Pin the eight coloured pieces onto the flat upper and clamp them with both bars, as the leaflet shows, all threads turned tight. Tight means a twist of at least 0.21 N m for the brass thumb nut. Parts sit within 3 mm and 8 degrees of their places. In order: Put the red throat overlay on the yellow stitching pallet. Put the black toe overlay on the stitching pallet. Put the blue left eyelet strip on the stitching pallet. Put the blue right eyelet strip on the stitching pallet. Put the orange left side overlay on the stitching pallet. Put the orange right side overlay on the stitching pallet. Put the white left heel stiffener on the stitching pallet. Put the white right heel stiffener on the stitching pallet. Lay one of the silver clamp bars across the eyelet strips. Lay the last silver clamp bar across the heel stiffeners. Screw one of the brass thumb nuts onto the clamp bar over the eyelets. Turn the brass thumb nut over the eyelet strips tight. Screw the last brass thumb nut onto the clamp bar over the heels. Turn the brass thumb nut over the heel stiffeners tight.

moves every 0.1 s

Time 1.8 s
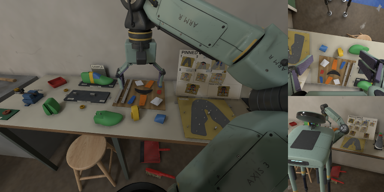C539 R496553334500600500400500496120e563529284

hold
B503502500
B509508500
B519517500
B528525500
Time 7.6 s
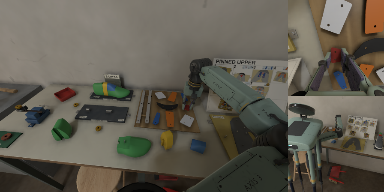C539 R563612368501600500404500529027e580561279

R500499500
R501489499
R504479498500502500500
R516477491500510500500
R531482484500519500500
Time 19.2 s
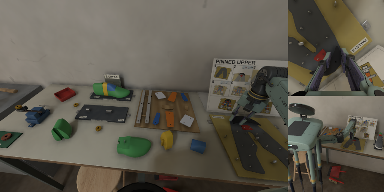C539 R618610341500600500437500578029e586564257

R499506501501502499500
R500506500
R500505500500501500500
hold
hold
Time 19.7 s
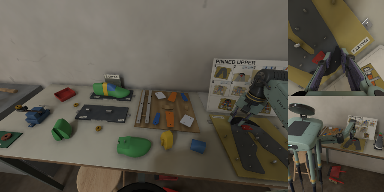C539 R617612341500600500439500579029e586565257

hold
R500500500500500500510
R500500500500500500508
hold
hold
R500499500
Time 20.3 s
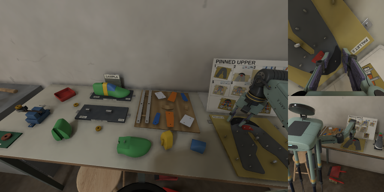C539 R617612341500600500439500579037e586565257

R499489500
R496480500500503500500
R483476502500513500500
R467481504500524500500
R450489507500535500500
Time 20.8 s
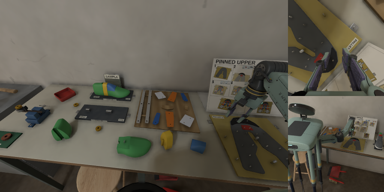C539 R610604342500600501454500589037e585561256

R441496508500543501500
R435500509500547501500
R435500509500548501500
R435500508500547501500
R434500509500548501500
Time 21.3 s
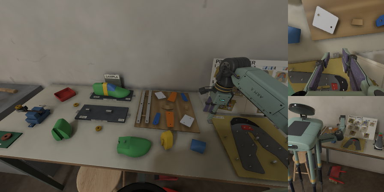C539 R578603346501600500532499595037e584555257

R433500509500548501500
R434500509501548501500
R435501509501548501500
R436500509500547501500e491492528
R439500508500544502500e492501531
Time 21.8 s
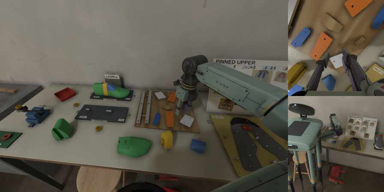C539 R544603351501600500593499538037e579546268

R445500507501541501500e492505531
R453500506500536501500
R461501505500529501500e490500524
R471505504500522501500e495509520
R480510503500515501500e498512515
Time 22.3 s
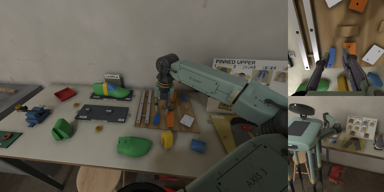C539 R521604354500600500598500480037e575548282

R490511502
R496509501500503500500
R499505500
hold
hold
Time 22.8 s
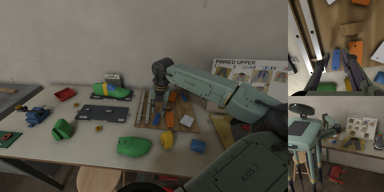C539 R518608354500600500596500473037e575550284

hold
R501506500
R501511501501499500500
R501512501
R500509500
R500505499
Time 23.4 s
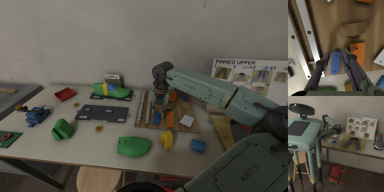C539 R518612354500600501596500473037e575552284

hold
hold
hold
R500500500500500500472
hold
hold
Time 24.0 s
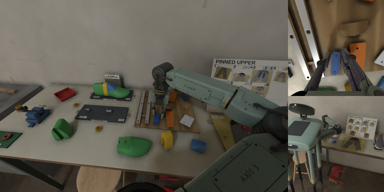C539 R518612354500600501596500473030e576552284

hold
hold
hold
hold
hold
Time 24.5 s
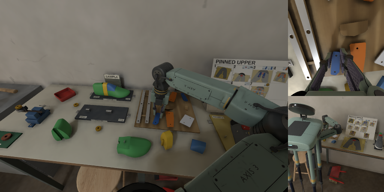C539 R518612354500600501596500473023e576552284

R501494500
R501483500
R512477497
R529479492499499500500
R546486487499498501500
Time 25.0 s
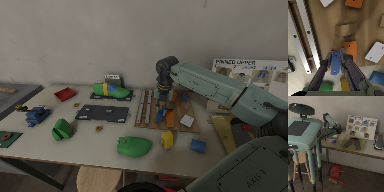C539 R524605353500600501597500474023e577549279

R556494484500497500500
R562499483500497500500
R565500482500497499500
R564501482
R565501481500497499500
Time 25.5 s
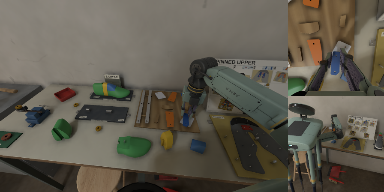C539 R555603344500600501598501479023e584554258

R565500481499497500500
R565500482499497500500
R565500482500497499500
R564500482500497499500
R564500483500497499500
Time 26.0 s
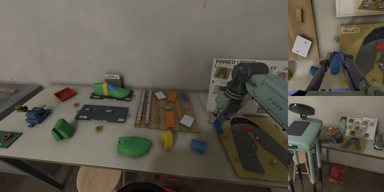C539 R589603334499600500599501484023e585558245

R562501483500497499500
R558501484
R550501486500498499500
R540505490
R524514495500499499500
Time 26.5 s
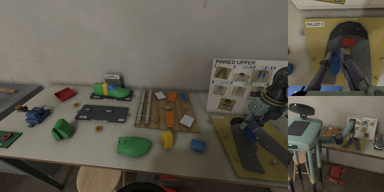C539 R617604326499600501599501488023e586560243

R512517498
R504513500
R500507500
R499504500
hold
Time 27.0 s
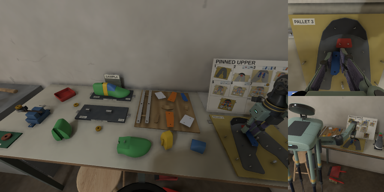C539 R621610325500600500599500489023e586563242

R500501501
hold
hold
hold
R500502499
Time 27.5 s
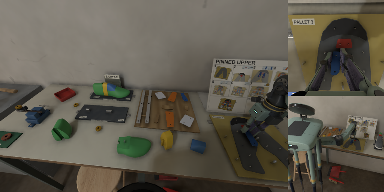C539 R621610325500600501599500489023e586563242

R500504499
R500506499
R500505500
R500505500
R500504500
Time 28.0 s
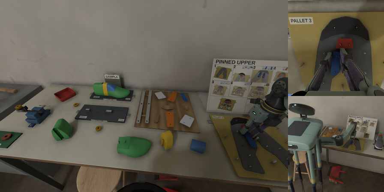C539 R621612325500600501599500488023e587564242

hold
R500504500499500500500
hold
hold
R500503500499500501510
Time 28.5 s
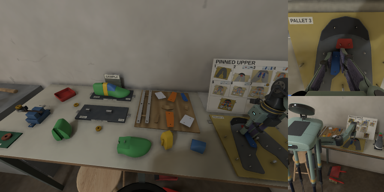C539 R621612325501600501599499488023e587564242

hold
hold
R500503500
R499496500
R498485501
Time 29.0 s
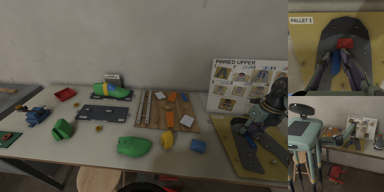C539 R620611325500600500599500488032e586564242

R490476508500499500500
R476476519500498500500
R460484530500497500500e499494520
R450494538500496500500
R447499542500496500500
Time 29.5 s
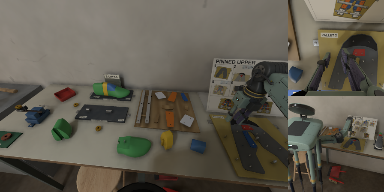C539 R603603338500600500600500493033e586559249

R445499545500495500500
R448500546500495500500
R450500548500495501500
R453501552500496501500
R460501555500496500500
